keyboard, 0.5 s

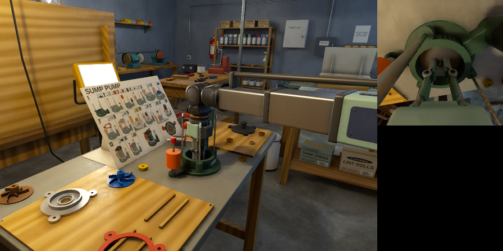R 41 384 780, 1 100 0, 71 0 70, 14. Base. Camera 406, 1 32 95, 100 -2 0

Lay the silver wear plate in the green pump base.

> z10
